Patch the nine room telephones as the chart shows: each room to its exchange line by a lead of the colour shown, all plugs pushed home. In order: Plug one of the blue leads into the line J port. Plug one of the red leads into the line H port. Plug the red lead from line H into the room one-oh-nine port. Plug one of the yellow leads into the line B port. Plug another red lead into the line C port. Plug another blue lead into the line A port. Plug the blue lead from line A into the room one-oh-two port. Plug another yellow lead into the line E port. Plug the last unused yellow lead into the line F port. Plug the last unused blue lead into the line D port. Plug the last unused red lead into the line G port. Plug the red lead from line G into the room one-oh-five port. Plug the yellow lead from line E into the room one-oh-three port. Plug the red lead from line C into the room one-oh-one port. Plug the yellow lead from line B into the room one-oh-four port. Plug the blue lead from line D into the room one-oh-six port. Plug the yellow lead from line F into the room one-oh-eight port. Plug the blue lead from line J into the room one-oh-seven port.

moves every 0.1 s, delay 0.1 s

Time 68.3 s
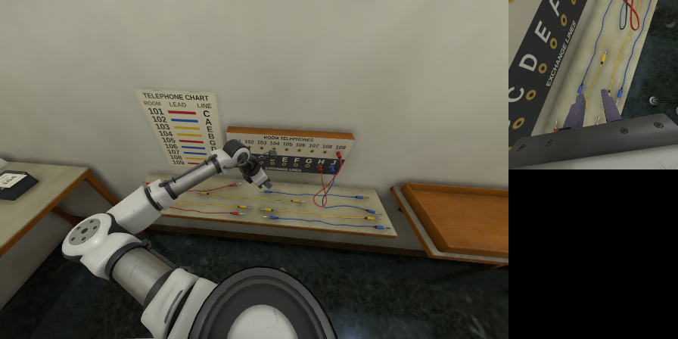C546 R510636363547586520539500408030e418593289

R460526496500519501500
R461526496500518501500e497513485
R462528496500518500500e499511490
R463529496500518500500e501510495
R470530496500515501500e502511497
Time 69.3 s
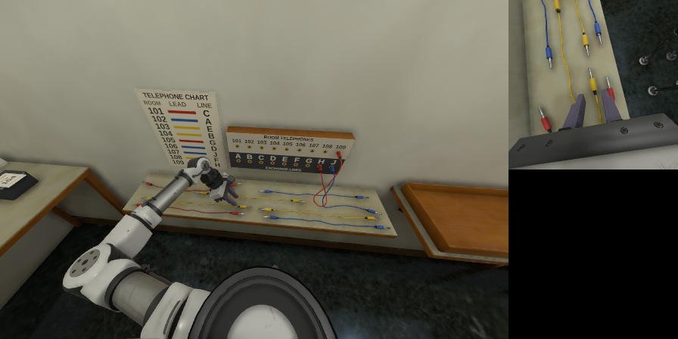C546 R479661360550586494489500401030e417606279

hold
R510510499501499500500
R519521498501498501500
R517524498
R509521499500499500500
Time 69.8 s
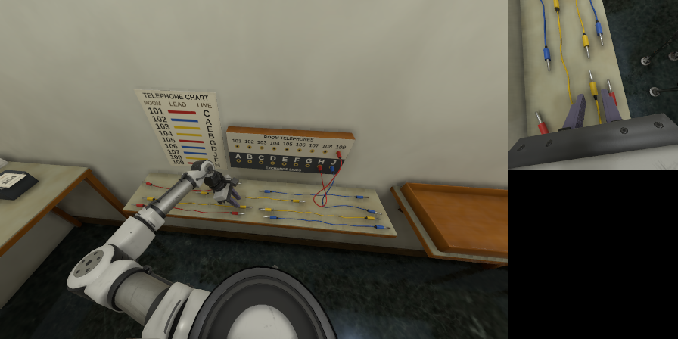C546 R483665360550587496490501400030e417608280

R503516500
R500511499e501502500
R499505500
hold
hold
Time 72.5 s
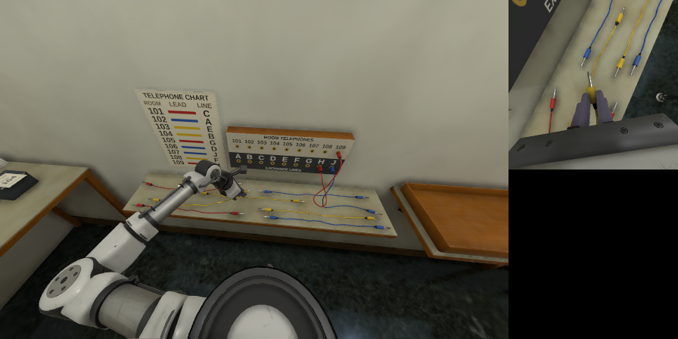C546 R487651364543586528553500415013e414604271

R503484503500483500500e498490502
R503484503500482499500e499492502
R503484504501482499500
R503484504500482500500
R503484504500482500500
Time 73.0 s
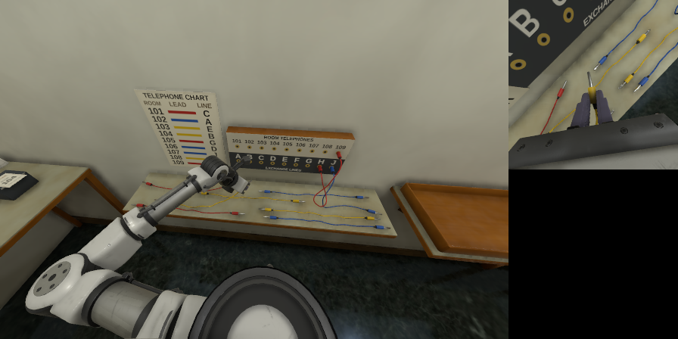C546 R489642366532586540578500437013e413598272

R503484504500482500500
R503485506500482499500
R503486508500482499500e504489518
R503489510500482500500
R503491513500482500500
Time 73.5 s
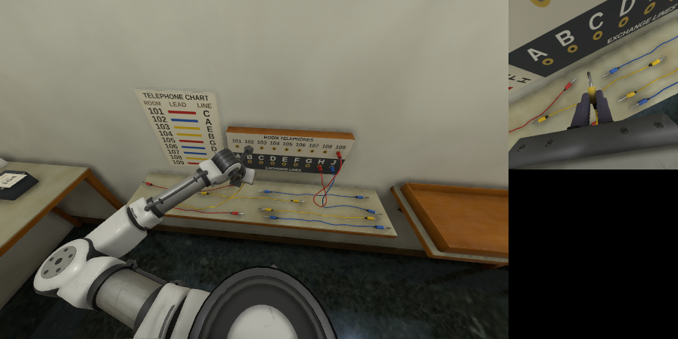C546 R490634369517586549594500467013e414594279

R502494516500485500500
R502497516500490500500
R501498510501495500500
R500499503501498500500
hold
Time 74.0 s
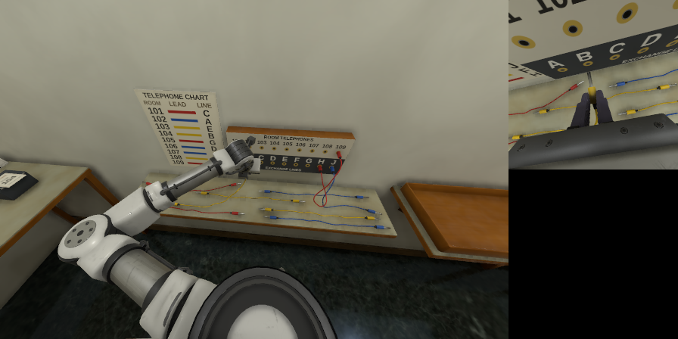C546 R491631376506586551599500489013e418592290

hold
R501500501499500500500
R502500503498500500500
R503499506497499500500
R503499508
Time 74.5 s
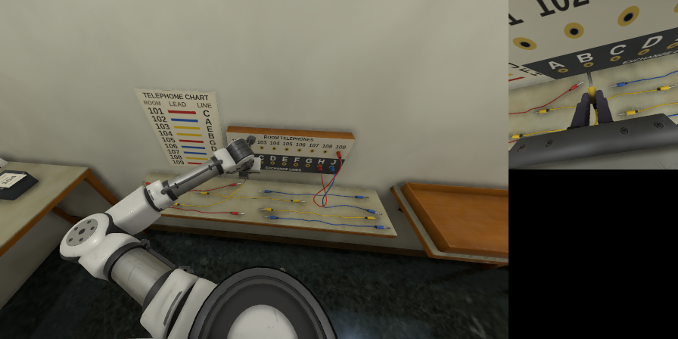C546 R492631376505586551599500489013e418592291

R502500508499500500500
R501500508
R501500508
hold
hold
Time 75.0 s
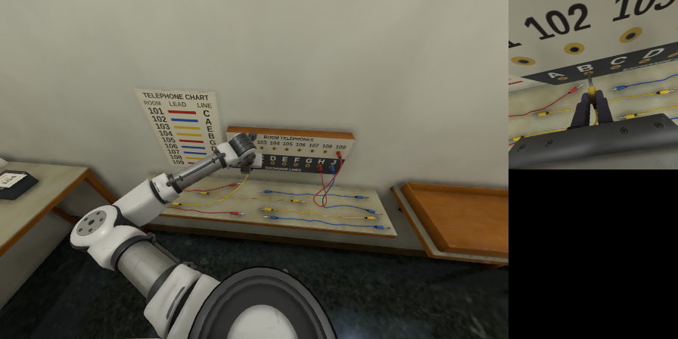C546 R493631381505587549599500490013e420591295

hold
R500501504
R501501509
R501500511e504495508
R501500513
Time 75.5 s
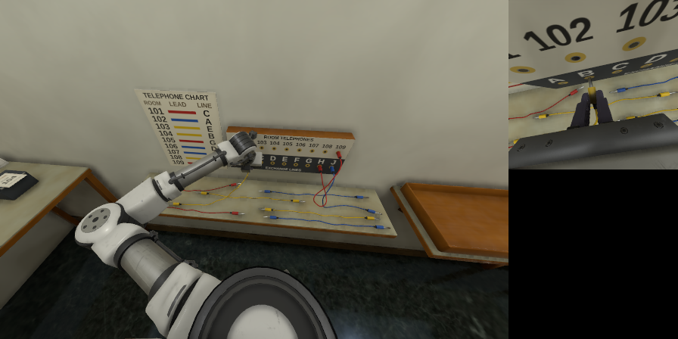C546 R493631383505587548600500490013e421591296

R501500514
R501500516
R501501514
hold
hold
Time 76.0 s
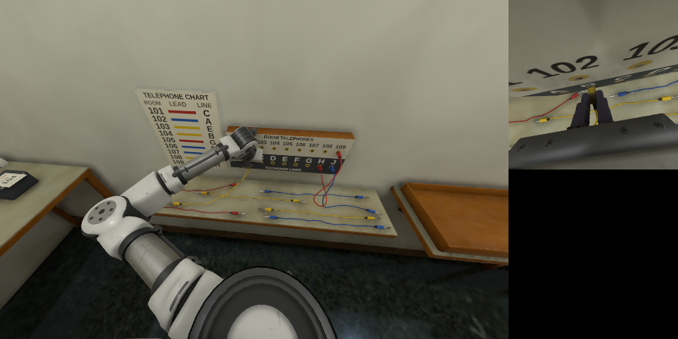C546 R493631387505588547599500490013e423590300

hold
R500501507
R501501508
R501501508
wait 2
R500501503501500500500
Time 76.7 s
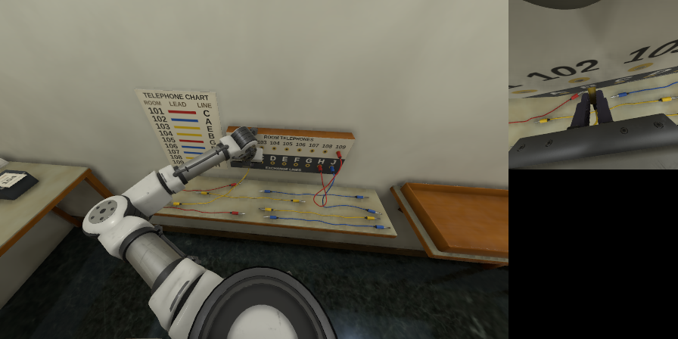C546 R493631387505588547599500490013e423590300

R500501500500500500514
hold
R500501500
hold
hold
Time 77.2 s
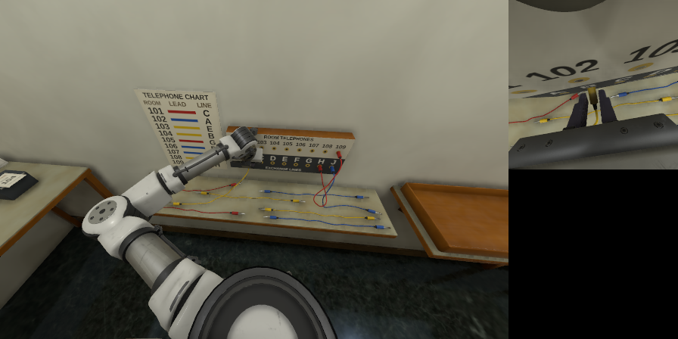C546 R493631387505588547599500490026e423590300

hold
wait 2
R499486492
R497474485500501500503
R488477485501507500500e488492480
R480490489502514499500e484502469
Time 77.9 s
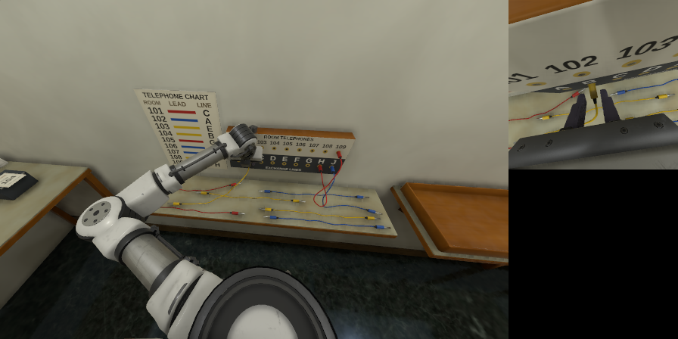C546 R492624383506588548599500488027e420587295

R475504493502518498500e485512466
R475513495502519498500e488519467
R476519497502518498500e491521470
R478521499503518498500
R481524500503518498500
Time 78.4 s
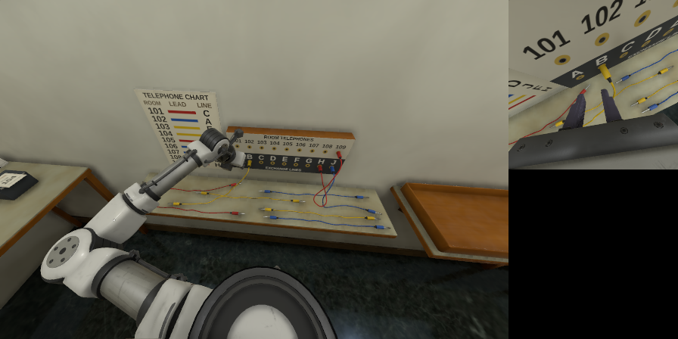C546 R480629380524585546590498457030e414596279

R484526502502518499500
R487528504502518499500
R489528506503518499500
R491528509503518498500
R492527511502518498500e507513510
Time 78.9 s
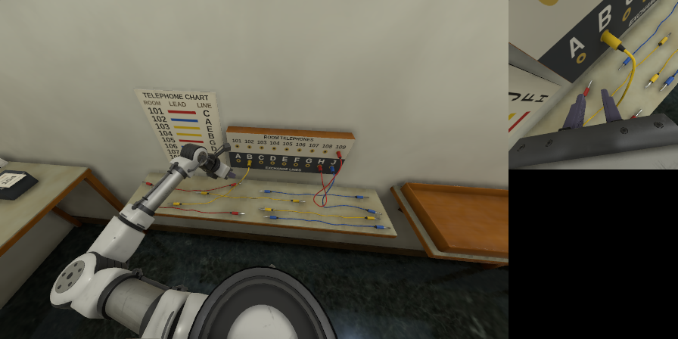C546 R473641382540583540573498432030e415606275

R493527512502518499500
R494527513503518499500
R495528512503516499500
R496526510502513499500
R498516506501507500500
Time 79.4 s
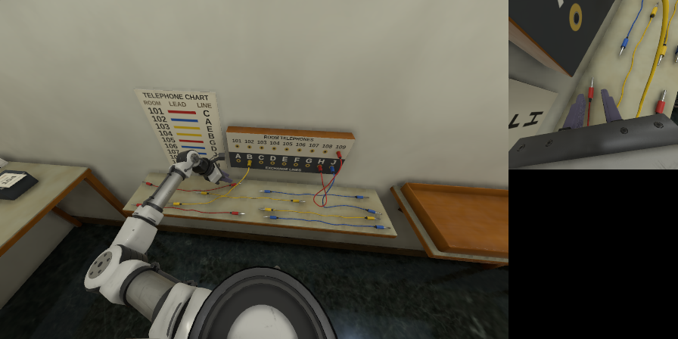C546 R469656388554579528547499412030e421614283

R499506502
hold
R500500500500500500500
R500500500
hold
R500501500500501501520
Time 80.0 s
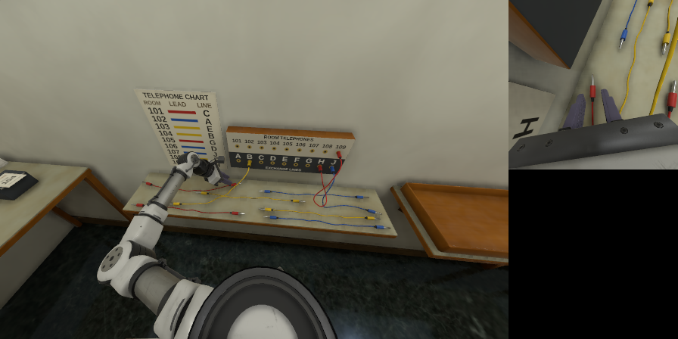C546 R469660389556579525541500409030e423616285

R503506500501505504500
R507511499501509508500
R509514498501512510500e502492512
R508515499501512510500e503492512
R505517500501508506500e504499508
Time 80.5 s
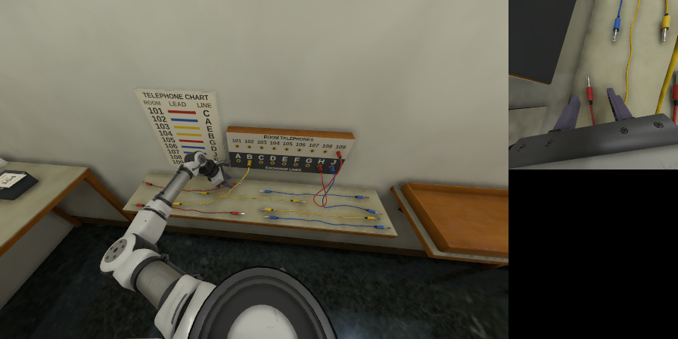C546 R472666389548585518526506404050e424613290

R503517500
R501515500
R501509501
R500504501
hold
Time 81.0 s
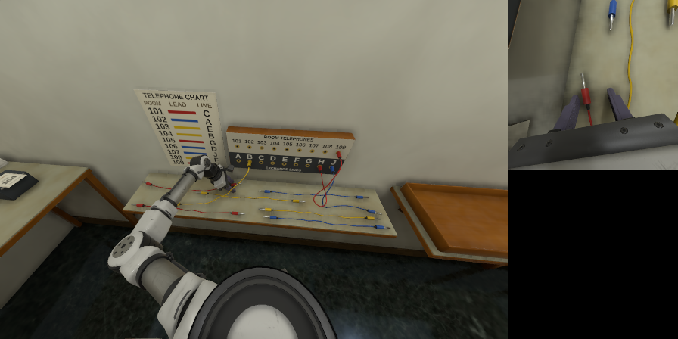C546 R473672389548586517523507403050e425616291

hold
R500502500500500501460
R500502500500500501460
R500502500500500500460
hold
hold
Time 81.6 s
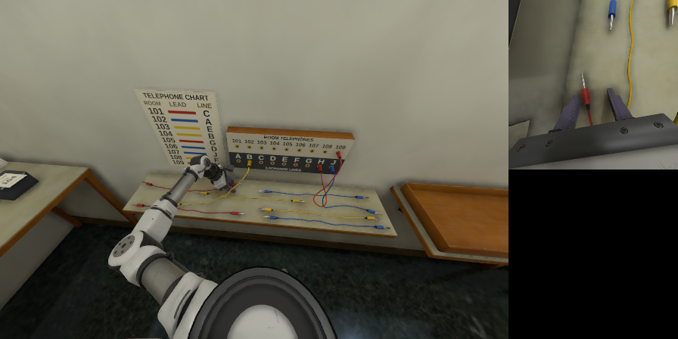C546 R473672389548586517523506403045e425615291

R500501502501500500464
hold
hold
hold
hold
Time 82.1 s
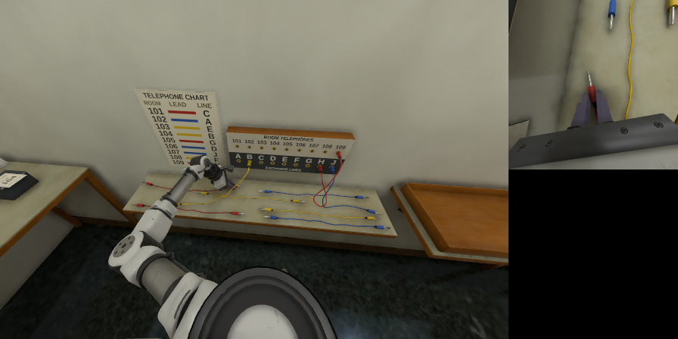C546 R473672389548586517523507403012e425616291

hold
R501490499
R501479498500499500500
R500470494500492500500e489487489
R499467488500486499500e485486481
R499466485500483499500
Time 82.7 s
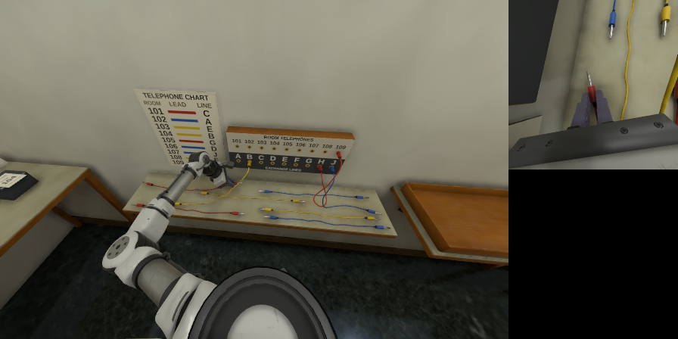C546 R473665388547586520527507404012e423613289

R500467484499482499500
R501467483499482498500
R502467482499483498500
R504468482499483499500e490484481
R506469482499482499500e491482484
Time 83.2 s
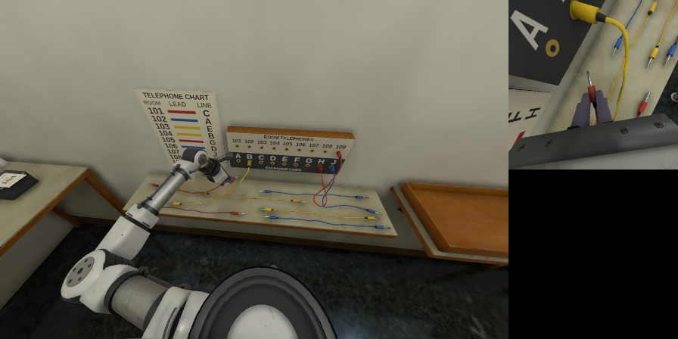C546 R473647379539586533557506418012e416606276

R508470482500482499500e492484484
R511471481500482498500e495486489
R517473482499483498500
R522478483499483499500
R528485487499482499500
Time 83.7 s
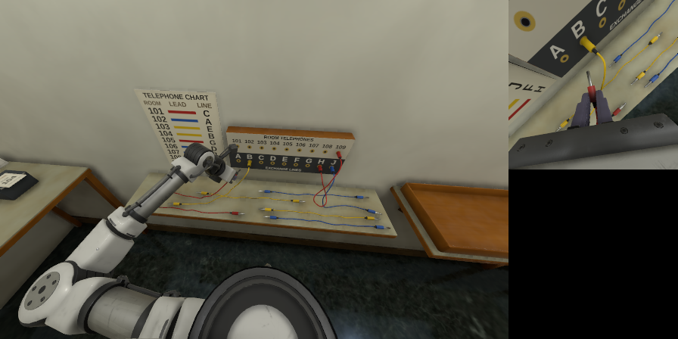C546 R478631369528585544581504441012e412598270

R533493492499482498500
R536500499499482498500e508493534
R536506505499482499500e512493542
R533508511500483499500
R528508515500484499500
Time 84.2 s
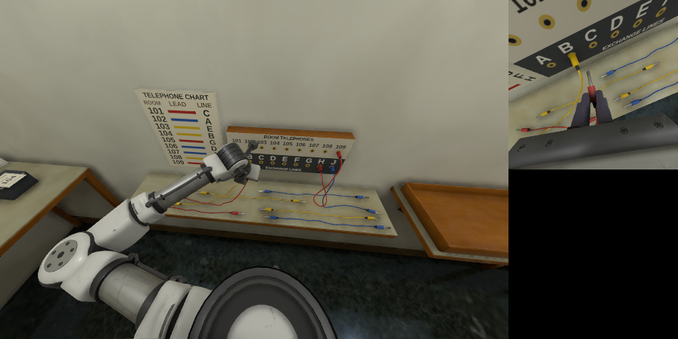C546 R497628367512586550596501474012e417593289

R519506518500488499500
R512504517500492500500
R505502511
R502500504500499500500
hold
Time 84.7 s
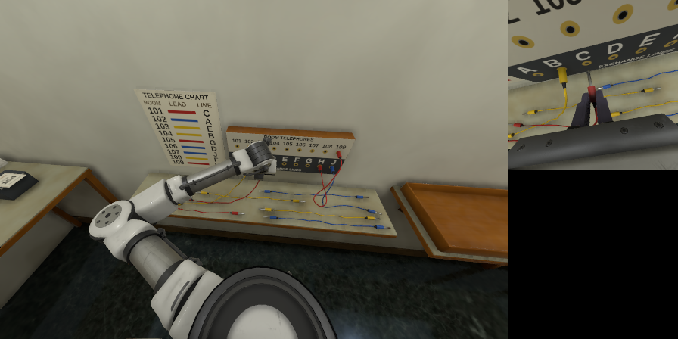C546 R504631374504586552599501490012e424594300

hold
R500500504500501499500
R501500509
R501500511
R501500510
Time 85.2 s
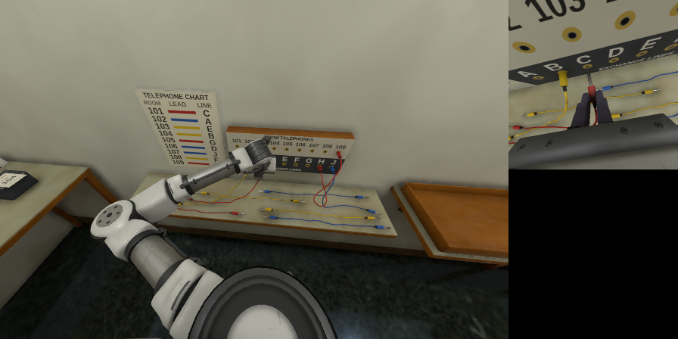C546 R505631376506586551599500489012e424594300

R500500509
R501500508e502496504
R501500505
hold
hold
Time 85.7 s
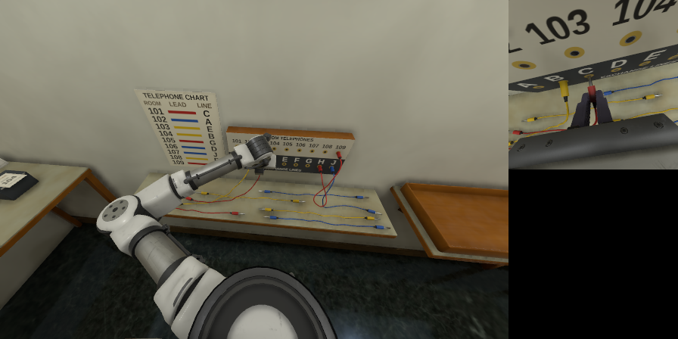C546 R505631380506586551599500489012e426593303

hold
R500500504
R500500506
R501500507
R501500508
R501500508
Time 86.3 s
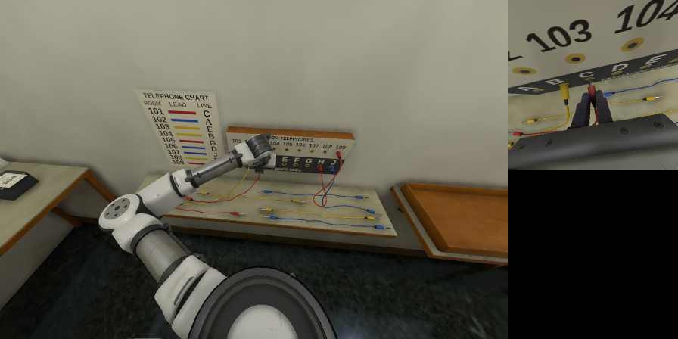C546 R505631382506586551599500489012e426593304

R501500509
R501501510
R501501512
R501501513
R501501510
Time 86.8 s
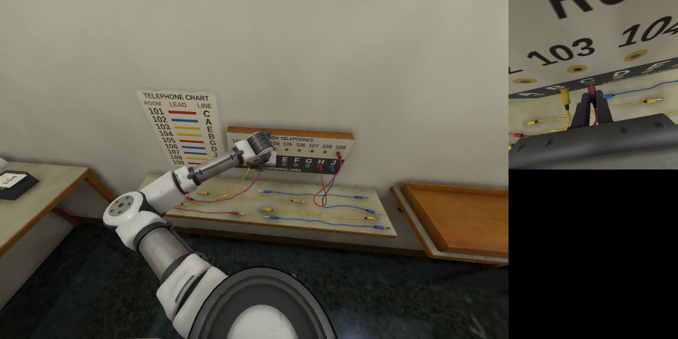C546 R506631384506586550599500489012e427593306

R501501508
hold
hold
R500501502501500500500
R500500500500500500515
R500500499
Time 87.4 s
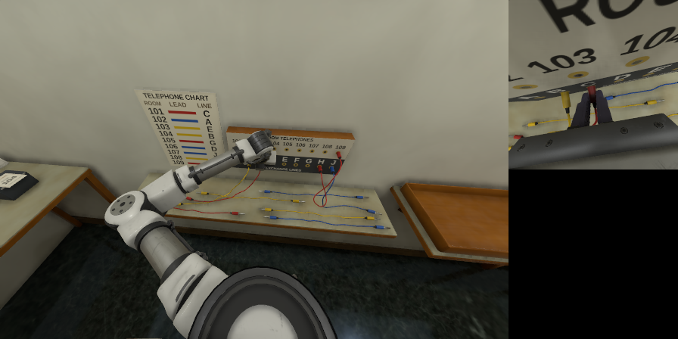C546 R506631385505586550599500489012e428593306

hold
hold
hold
hold
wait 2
R499486492
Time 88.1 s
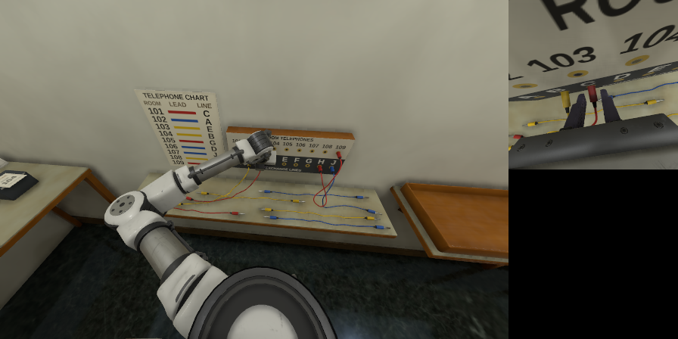C546 R506631385505586550599500489027e428593306

R499474485500499500503e495485496
R503477484502493499500e498485500
R510489487503486499500
R515501489502482499500
R516507491502481499500
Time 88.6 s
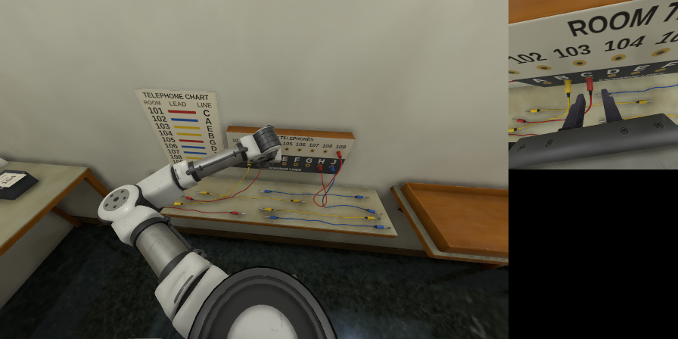C546 R508622378499585553600499503030e428588307

R515513493503482499500
R513515494503482499500
R511518495503482498500e520507518
R509519496503482499500e519507517
R507520497503482499500e518502516
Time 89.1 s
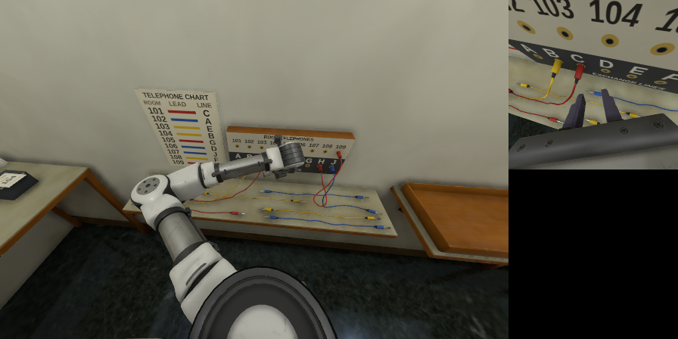C546 R515630375483582554593496536030e437591317

R506521498503482499500e518496516
R503521499503482499500e518492515
R502521499503482499500e517492514
R501521501503482498500e518493513
R501521501503482499500e518494513
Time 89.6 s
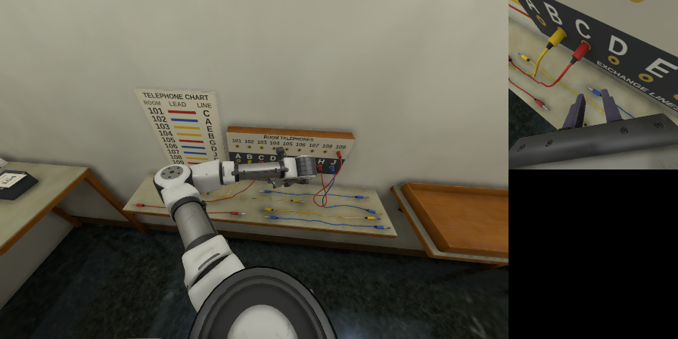C546 R517642374465579550574490567030e449589327

R500521501503482499500e518496512
R500521502503482499500e517498511
R500521503503482498500e517507509
R500521503503482498500e517516507
R500523503502484499500e515520505
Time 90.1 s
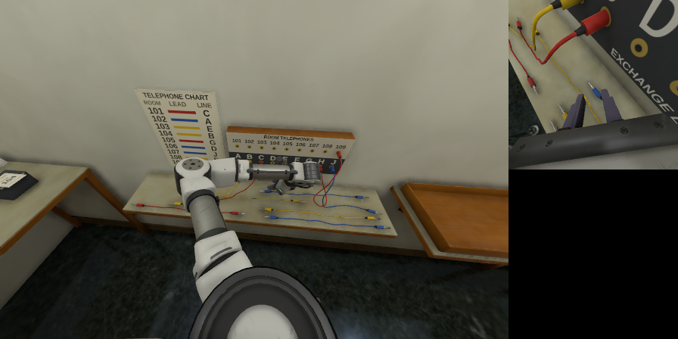C546 R517654375452578540547484587030e459591332

R500522503502487499500e514517504
R500514501501492500500e508511502
R501505500
hold
hold
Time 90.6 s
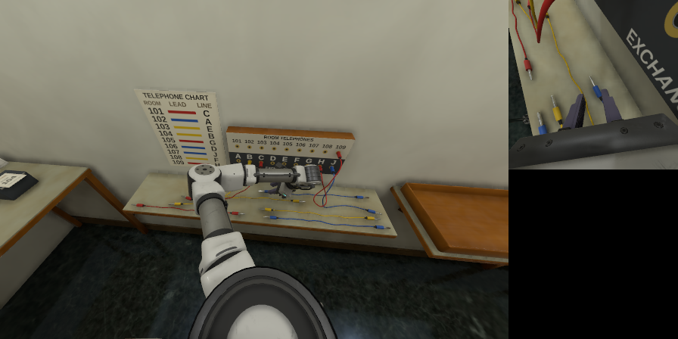C546 R517660376447577535535483592030e463596333

R495511508500502499500
R492523515500503499500
R493526513
R498521507e503507500
R500514504
